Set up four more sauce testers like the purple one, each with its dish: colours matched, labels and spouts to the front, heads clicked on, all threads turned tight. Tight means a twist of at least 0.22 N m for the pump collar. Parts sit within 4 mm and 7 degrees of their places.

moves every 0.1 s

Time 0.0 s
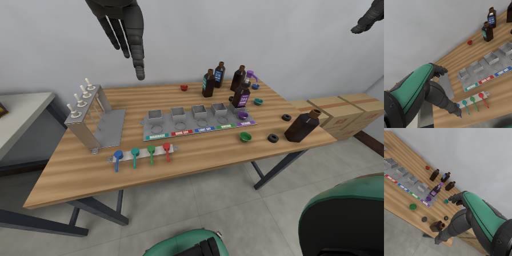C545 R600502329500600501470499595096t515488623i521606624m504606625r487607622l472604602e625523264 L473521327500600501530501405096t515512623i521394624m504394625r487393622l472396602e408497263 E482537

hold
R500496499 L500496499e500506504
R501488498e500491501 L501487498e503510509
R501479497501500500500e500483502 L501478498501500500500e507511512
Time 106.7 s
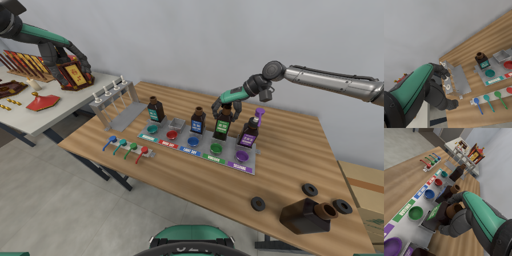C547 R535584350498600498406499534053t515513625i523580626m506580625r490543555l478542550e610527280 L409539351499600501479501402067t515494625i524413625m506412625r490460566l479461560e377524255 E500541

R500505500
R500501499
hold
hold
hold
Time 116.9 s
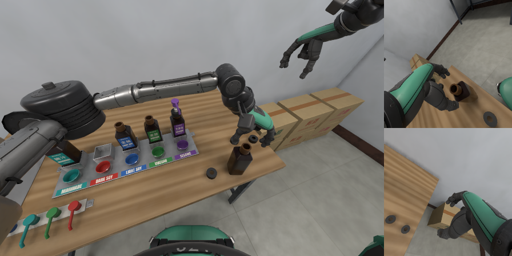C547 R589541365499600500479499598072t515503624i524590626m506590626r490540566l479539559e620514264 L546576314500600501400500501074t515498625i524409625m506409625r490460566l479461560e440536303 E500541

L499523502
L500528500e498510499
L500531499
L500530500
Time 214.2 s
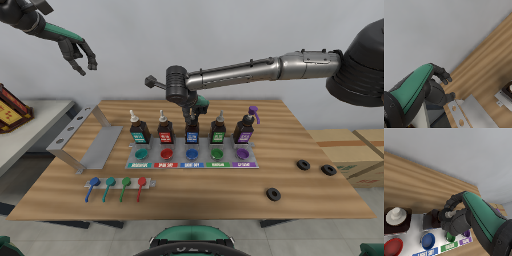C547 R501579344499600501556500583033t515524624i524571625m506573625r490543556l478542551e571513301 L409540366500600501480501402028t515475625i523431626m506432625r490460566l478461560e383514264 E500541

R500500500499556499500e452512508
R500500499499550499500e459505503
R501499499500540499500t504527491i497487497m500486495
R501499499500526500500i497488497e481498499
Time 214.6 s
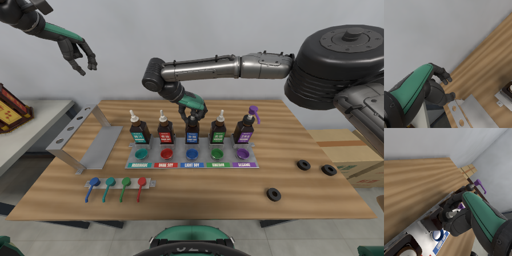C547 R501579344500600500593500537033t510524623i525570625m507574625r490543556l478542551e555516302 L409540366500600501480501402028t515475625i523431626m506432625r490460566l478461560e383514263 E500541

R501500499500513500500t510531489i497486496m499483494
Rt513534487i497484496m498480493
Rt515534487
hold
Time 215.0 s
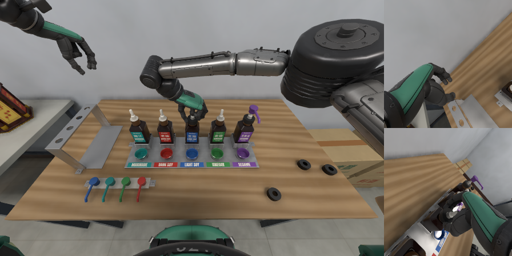C547 R501579344500600500596500527033t508524623i525569625m507574625r490543556l478542551e552515302 L409540366500600501480501402028t515475625i523431626m506432625r490460566l478461560e382514263 E500541

R501500498500504500500t516535487
R501500498500511500500e492498499
R501500499500513500500e491496498
R501500499499509500500t517535486i496484495
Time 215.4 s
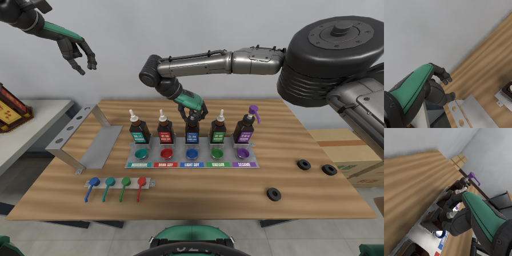C547 R501579344500600501599500515032t511524623i525568625m507574625r490543556l478542551e549514302 L409540366500600501480501402028t515475625i523431626m506432625r490460566l478461560e383513263 E500541

hold
hold
Rt512527491i497489497m499485495 Lt500501500i500499500m500498500
Rt504509498i499496499m499495498 Lt500507500i500493500m500492500
Rt499499500i500501500m500501500 Lt500512500i500488500m500487500
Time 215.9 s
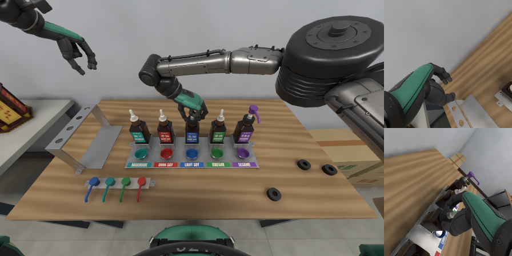C547 R501579344500600500599500514032t513524623i525568624m507574625r490543556l478542551e548514302 L409540366500600501480501402032t515477625i523429626m506429625r490460566l478461560e382514263 E500541

Ri500502500m500501500 Lt500514500i500486500m500486500
Rt499499500i500503500m500502500 Lm500491500
Rt500499500i500503500m500502500
Rt501494500i500506500m500505500r500499501l500499501
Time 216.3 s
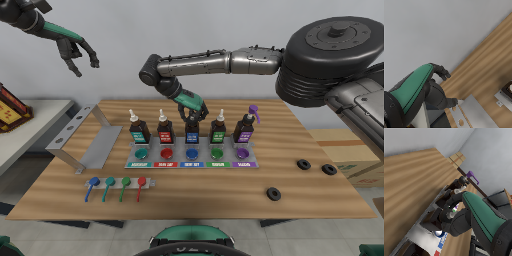C547 R501579344500600500599500513038t511521624i525572625m507576625r490543556l478542551e548514302 L409540366500600501480501402059t515490625i524416626m506416625r490460566l478461560e382514264 E500541

Rt502490500i499508500m500507500r500499502
Rt503490500m500504500r500498506l501498505
Rt503496501i499504501m499501501r500499504l501499504
Rt502500501m499498501r500497504
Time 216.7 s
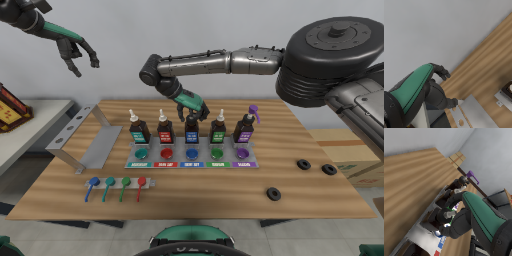C547 R501579344500600500599500513055t514511624i524580625m507582625r490541561l479540555e549514302 L409540366500600501480501402060t515491625i524416626m506416625r490460566l478461560e382514264 E500541

Rt501502500r500498503l501499503
Rt500502500m500499500r500499503
Rl500499502
Rr500501501l500500502
Rr500501501
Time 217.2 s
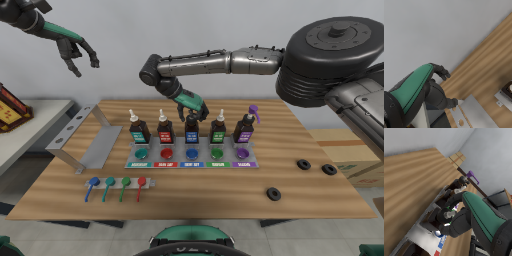C547 R501579344500600500599500513052t515513624i524580626m506580626r490540565l479539559e549514302 L409540366500600501480501402060t515491625i524416626m506416625r490460566l478461560e382514264 E500541

Rr500501501
Rr500501501
R500498500
R500490500e500489497
R500479500e499480495
R501465500e498469491
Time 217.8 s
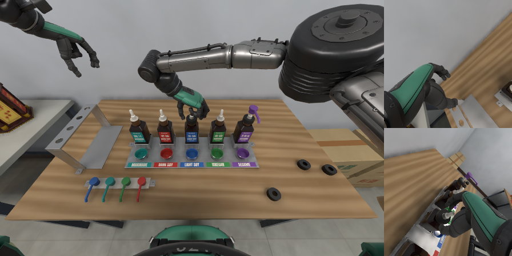C547 R501575344500600500599500513052t515513624i524580626m506580626r490540566l479539559e548511301 L409540366500600501480501402060t515491625i524416626m506416625r490460566l478461560e382514264 E500541

R505455500500498500500e504465489 L501500499
R518452501500491500500e521465489 L508499496500502500500
R532458502500484500500e538469489 L518501491500504500500
R545467502500478500500e555477488 L532505485500507500500
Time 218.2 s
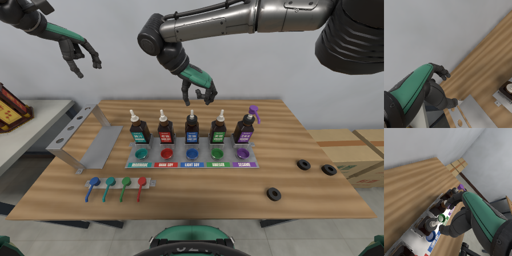C547 R508558345500600500597500525052t515513624i524580626m506580626r490540566l479539559e556497297 L412540364500600501477501403060t515491625i524416626m506416625r490460566l478461560e383514263 E500541

R552474503500475500500e564485485 L542509481500509500500
R555481503500473500500 L548513478500511500500
R555485503500472500500 L550515476500512500500
R556488503500471500500 L550516476500512499500
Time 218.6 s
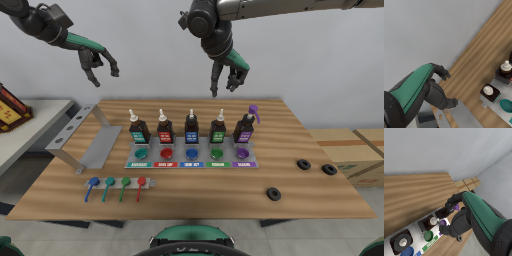C547 R529549346499600500581500559052t515513624i524580626m506580626r490540566l479539559e583493289 L431545356500600501463501407060t515491625i523416626m506416625r490460566l478461560e381515261 E500541

R557490503500471500500e565508464 L550516476500512499500
R557491503500471500500e561513459 L550517476499512499500
R557491504500471500500 L550517476499512500500
R558493503500471499500 L549518476500512500500e507497511
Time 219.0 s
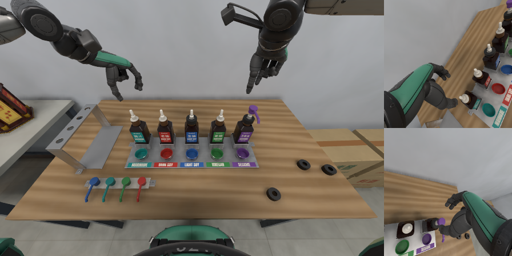C547 R552545348499600500550500587052t515513624i524580626m506580626r490540566l479539559e608498273 L451552346500600501448501415060t515491625i523416626m506416625r490460566l478461560e382516264 E500541

R558493504500471499500 L550517477500512500500
R557493503500471500500 L549517476500511499500
R557493503500471500500 L549518476500511499500
R555493503500472500500 L549518476500512499500
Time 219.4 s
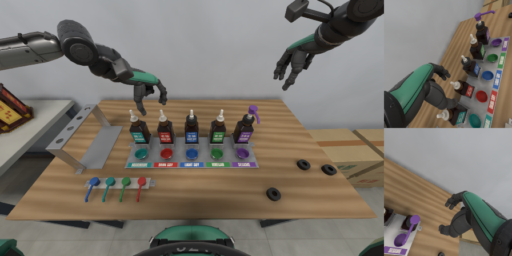C547 R576542349499600500511500599052t515513624i524580626m506580626r490540566l479539559e623511257 L471560337500600501435501424060t515491625i523416626m506416625r490460566l478461560e386515270 E500541

R551494503500474500500 L550518477500512500500e519497524
R541495503500479500500 L550518477500512500500e522496526
R529496502500485499500 L549518477500511500500e524496526
R514497501501492499500 L549518476500511499500e527497527
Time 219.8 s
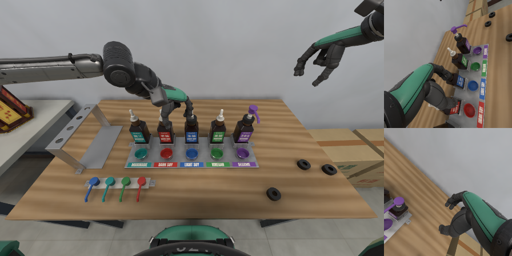C547 R593540350499600500481500598052t515513624i524580626m506580626r490540566l479539559e626516250 L492567327500600501423500436060t515491625i523416626m506416625r490460566l478461560e394514280 E500541

R504499500 L548518476500512499500
L548518476500512499500
L549519477500511500500
L550519477500511500500
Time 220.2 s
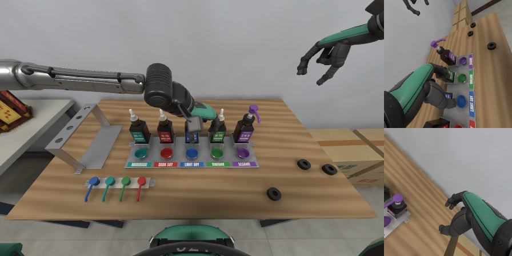C547 R594539350500600501479499598052t515513624i524580626m506580626r490540566l479539559e626516250 L512575318500600501414500449060t515491625i523416626m506416625r490460566l478461560e408514292 E500541

L549519477500512499500e542506522
L549519477500512499500e542506519
L548519476500511499500
L548520476500511500500
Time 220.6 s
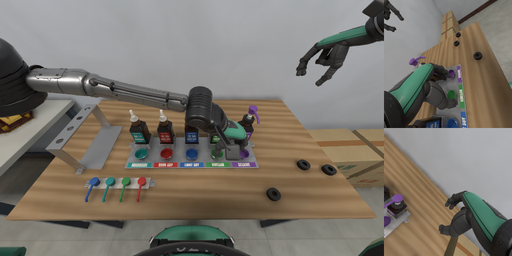C547 R594540350500600501479499598052t515513624i524580626m506580626r490540566l479539559e626516250 L533583308500600500407500464060t515491625i524416626m506416625r490460566l478461560e427518300 E500541

L548520477501511499500
L549521478501512499500e549514507
L548522478500511499500e550514503
L548522478500511500500e548518500
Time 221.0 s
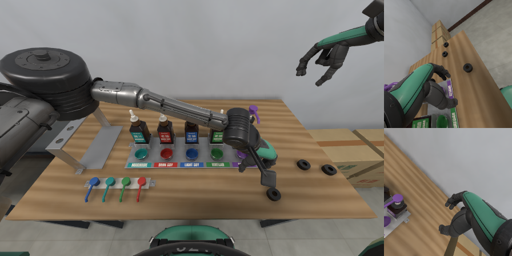C547 R594540350500600501479499598052t515513624i524580626m506580626r490540566l479539559e626516250 L553592299500600501402500480060t515491625i523416626m506416625r490460566l478461560e447524303 E500541

L547523478500511500500e544534496
L544525479501511499500e539548492
L540524482501509499500e533552487
L528522487500506499500e524545486
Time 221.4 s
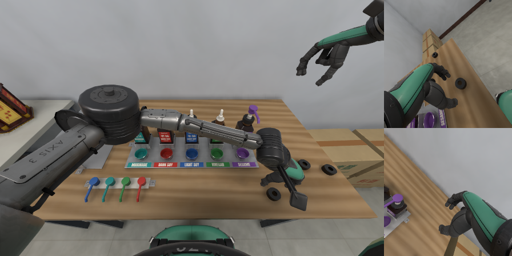C547 R594540350500600501479499598052t515513624i524580626m506580626r490540566l479539559e626516250 L571602290500600501400500495060t515491625i523416626m506416625r490460566l478461560e464540300 E500541

L517518492500504499500e514533488
L507511497e505521492
L502505499e501512496
L500501501e499506498
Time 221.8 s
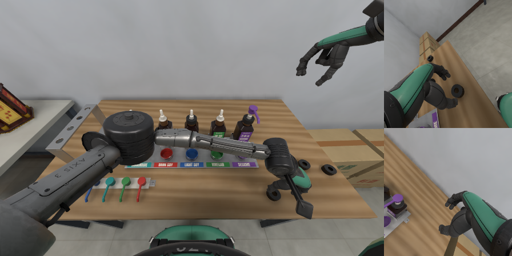C547 R594540350500600501479499598052t515513624i524580626m506580626r490540566l479539559e626516250 L576607288500600501400500499060t515491625i524416626m506416625r490460566l478461560e468550297 E500541

Le499503499
hold
hold
L499505500
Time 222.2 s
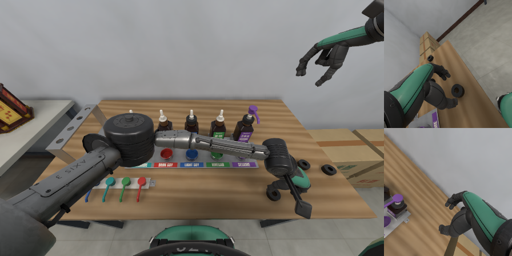C547 R594540350500600501479499598052t515513624i524580626m506580626r490540566l479539559e626516250 L576608288501600501400501499060t515491625i524416626m506416625r490460566l478461560e468551296 E500541

L499512500e499513496
L499520500e499522492
L499524500e499526489
L499521500501500500500e499522490
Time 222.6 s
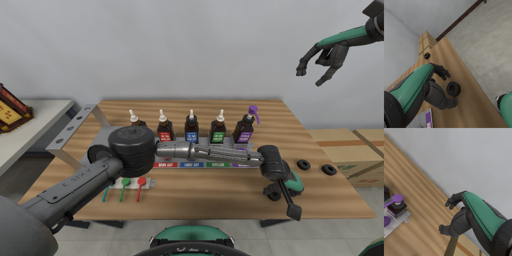C547 R594540350500600501479499598052t515513624i524580626m506580626r490540566l479539559e626517250 L575616289500600501400500499060t515491625i523416626m506416625r490460566l478461560e467558294 E500541

L500516499e500517492
L500509499e500512494
R500499500 Le500508495
hold
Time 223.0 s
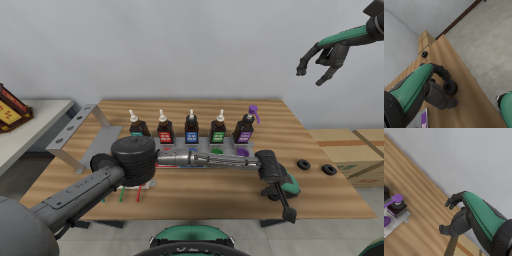C547 R594540350500600501479499598052t515513624i524580626m506580626r490540566l479539559e626517250 L575619288500600501400500499060t515491625i524416626m506416625r490460566l478461560e467564291 E500541

hold
L500500500
hold
Lt500499500i500502500m500503500
Lt500493500i500507500m500508500
Lt500490500i500511500m500512500
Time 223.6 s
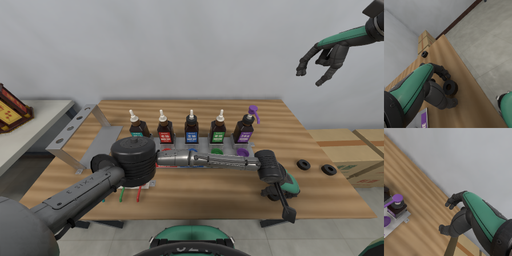C547 R594540350500600501479499598052t515513624i524580626m506580626r490540566l479539559e626516250 L575619288500600501400500499055t515489625i523418626m506419625r490460566l478461560e467564291 E500541

Lt500490500i500511500m500512500
Lt500490500i500512500m500511500
Lt500490500i500507500m500505500
Lt500499499i500502499m500501499
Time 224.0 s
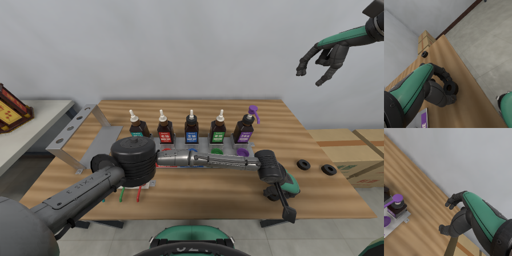C547 R594540350500600501479499598052t515513624i524580626m506580626r490540566l479539559e626516250 L575619288500600501400500499036t514481625i524430626m506430626r490460566l478461560e467564291 E500541

Lt502484496i499508498m500507497r500500498l501499498
Lt503469490i498515495m499515494r500500497
Lt504460485i498520494m499519492r500500497l501500497
Li498520493r500500497l501500497
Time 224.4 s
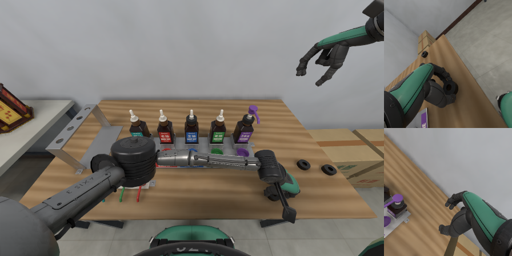C547 R594540350500600501479499598052t515513624i524580626m506580626r490540566l479539559e626516250 L575619288500600501400500499033t515479624i524430626m506430625r490460563l479461558e467564291 E500541

Lt504461485i497522493m500520492r500500497
L500498500r500500497l501500498
L500492500r500500497l500500498e499503499
L498483501e497501501
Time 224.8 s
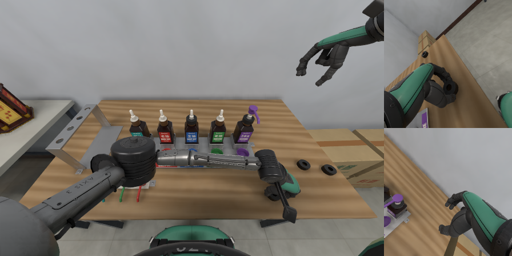C547 R594540350500600501479499598052t515513624i524580626m506580626r490540566l479539559e626516250 L575618288501600501400501499033t515479624i524431625m507431625r490460560l479461555e467564290 E500541

L491474504500496500500t505461485r500499497l500500498
L482467508500492500500
L471465513500487500500
L463466516500484501500r500499499l500499499
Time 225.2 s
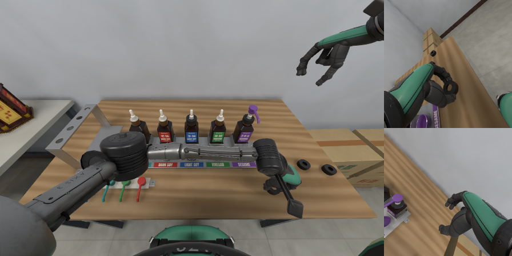C547 R594540350500600501479499598052t515513624i524580626m506580626r490540566l479539559e626516250 L569606291501600501401501489033t515479625i524431625m507431625r490459557l479461553e460562294 E500541

L459468518500481501500
L457471519499480500500
L455474520499479500500r499499499l500499499
L454475521500479501500e463491503
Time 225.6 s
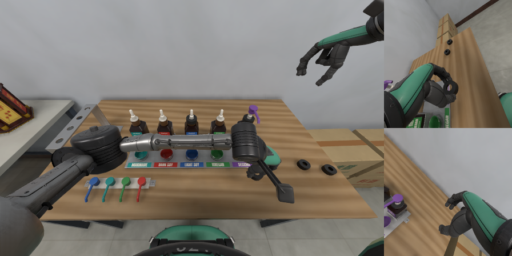C547 R594540350500600501479499598052t515513624i524580626m506580626r490540566l479539559e626516250 L551594299501600501408501462033t515479625i524431625m507431625r490459557l478459552e445560296 E500541

L454476521500479501500e465489502
L453477521500479501500
L453479520499478501500
L453479521499478501500
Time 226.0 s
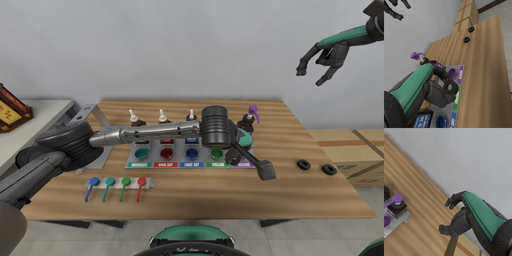C547 R594540350500600501479499598052t515513624i524580626m506580626r490540566l479539559e626516250 L533584307501600501423501436033t515479625i524431625m507431625r490458556l478459551e430556296 E500541

L452479521500478501500
L452479521500478501500
L452480521500478501500e470487493
L452481521499478501500
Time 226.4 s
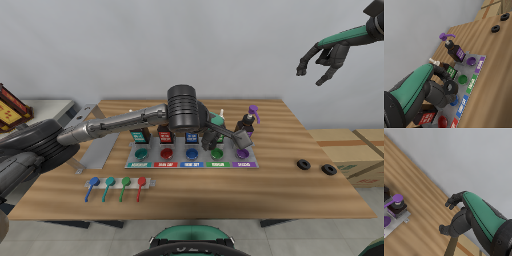C547 R594540350500600501479499598052t515513624i524580626m506580626r490540566l479539559e626516250 L513576315501600501446501416033t515479625i524431625m507431625r490458556l478459551e417553293 E500541

L452481521499478501500
L452482522500478501500
L452482522500477501500
L451482522500477501500
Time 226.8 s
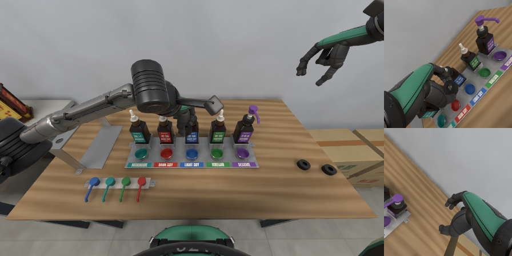C547 R594540350500600501479499598052t515513624i524580626m506580626r490540566l479539559e626516250 L493568324500600501475501403033t515479625i524431625m507431625r490458556l478459551e407548289 E500541

L451483522500477500500e478487488
L451484522500478500500
L451485521499478501500
L451486521499477501500
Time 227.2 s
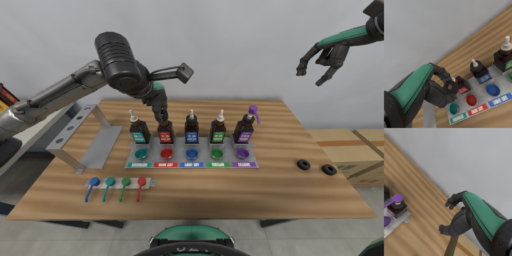C547 R594540350500600501479499598052t515513624i524580626m506580626r490540566l479539559e626516250 L473561333500600501507501400033t515479625i524431625m507431625r490458556l478459551e398544284 E500541

L451488522500477500500
L450492522500477500500
L452498521500478501500
L457504519500480501500e490496491
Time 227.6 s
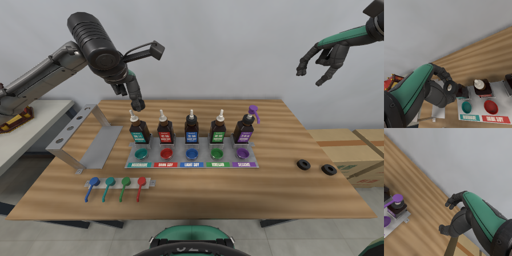C547 R594540350500600501479499598052t515513624i524580626m506580626r490540566l479539559e626516250 L453558342501600500538500408033t515479625i524431625m507431625r490458556l478459551e393542279 E500541

L471511513500486501500
L484514507500492501500
L494511502
hold
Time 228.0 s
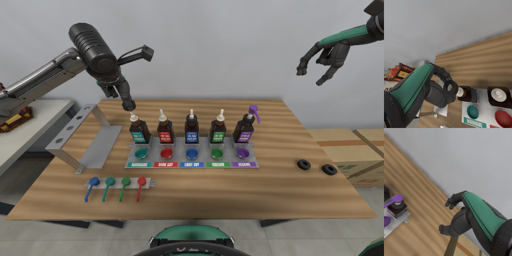C547 R594540350500600501479499598052t515513624i524580626m506580626r490540566l479539559e626516250 L444562345500600500551500414033t515479625i524431625m507431625r490458556l478459551e391542277 E500541

L500500500501500500500
hold
hold
L500501498
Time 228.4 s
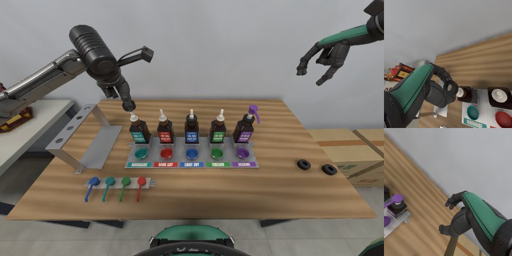C547 R594540350500600501479499598052t515513624i524580626m506580626r490540566l479539559e626516250 L444562345500600501551501414033t515479625i524431625m507431625r490458556l478459551e391542277 E500541

L500503497
L500509497
L500516499
L500521500
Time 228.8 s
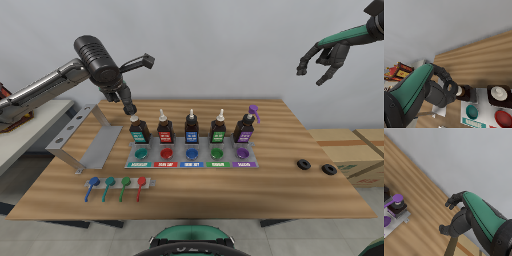C547 R594540350500600501479499598052t515513624i524580626m506580626r490540566l479539559e626516250 L444567345500600501551501414033t515479625i524431625m507431625r490458556l478459551e390543275 E500541

L500523500
L500520499
L500516499
L500512500
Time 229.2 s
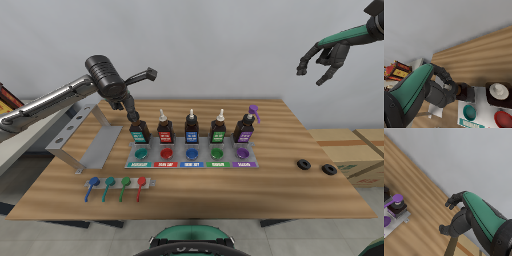C547 R594540350500600501479499598052t515513624i524580626m506580626r490540566l479539559e626516250 L444575345500600501551501414033t515479625i524431625m507431625r490458556l478459551e390546273 E500541

L500511500
L500507500
L500503500
hold
hold
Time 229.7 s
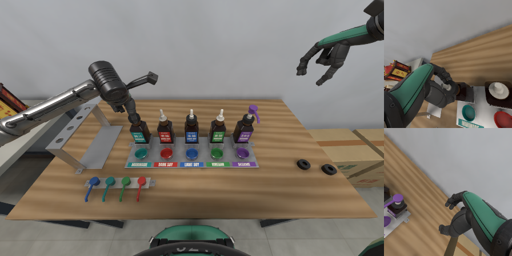C547 R594539350500600501479499598052t515513624i524580626m506580626r490540566l479539559e626516250 L444577345500600501551501414033t515479625i524431625m507431625r490458556l478459551e389547273 E500541

L500502500500512500500t506460484m498519493r500499500
L500503500500525500500
L500503499499540500500e479487472
L500503499499550500500
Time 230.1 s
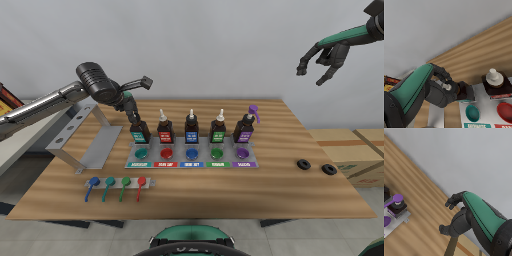C547 R594540350500600501479499598052t515513624i524580626m506580626r490540566l479539559e626516250 L444577345500600501522501403032t519478624i524430626m504432625r490457556l478459551e384544267 E500541

L501503499499556499500t501461485
L501503499500557499500
L501503499500557499500
L501503499500556499500t500461485m501518493
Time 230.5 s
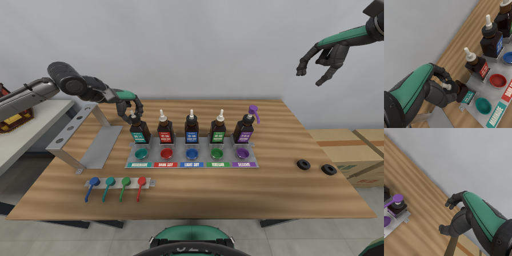C547 R594540350500600501479499598052t515513624i524580626m506580626r490540566l479539559e626516250 L445577345499600501447500415032t519478624i524430626m504432625r490457556l478459551e380541259 E500541

L501503499500556499500
L501502499499557499500t499461485
L501502499499558500500
L501502499500558500500e528507540
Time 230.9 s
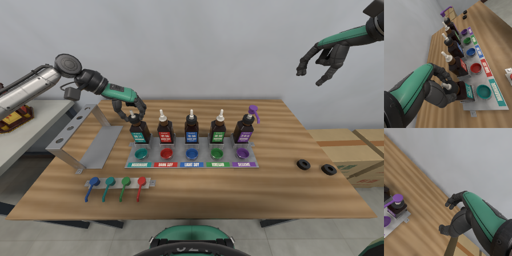C547 R594540350500600501479499598052t515513624i524580626m506580626r490540566l479539559e626516250 L445577345500600501403500477032t517478624i524430626m505431625r490457556l478459551e386545268 E500541

L501502499500558500500
L501502498499558500500
L501502498499558500500e538494539
L501502499499557500500e535481535
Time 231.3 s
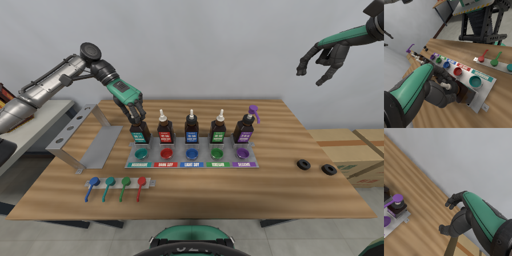C547 R594540350500600501479499598052t515513624i524580626m506580626r490540566l479539559e626516250 L445577344501600501416500554032t516479624i524430626m505432625r490457556l478459551e399545284 E500541

L501501499499552501500e529472528
L501501499500547501500t500461485e523463522
L501502499500546501500e521456517
L500502499500548500500e523453515
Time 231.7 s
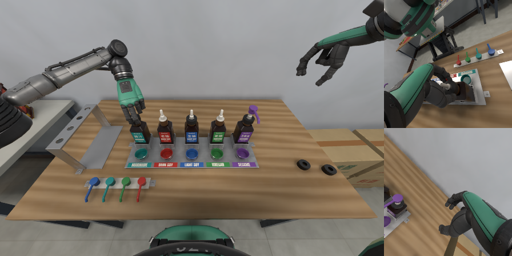C547 R594540350500600501479499598052t515513624i524580626m506580626r490540566l479539559e626516250 L445577344500600502469499595032t516479624i524431626m505432625r490457556l478459551e409530293 E500541

L499501499499549500500e524460512
L499501500499542500500e519471507
L500501499499532501500
L500501499500519500500
